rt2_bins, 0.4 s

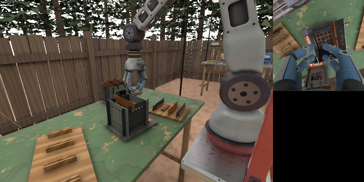R 702 67 211, 0 0 -100, 40 92 0, 21, tips 19 -19 146, 18 18 147, -18 18 147, -18 -18 147. Camera 274 558 414, 62 -72 -32, -76 -65 -2

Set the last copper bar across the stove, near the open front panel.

0 109 76 114 129 128 72 212 128 128 128 128 128 128 128 128 128 128 128 128
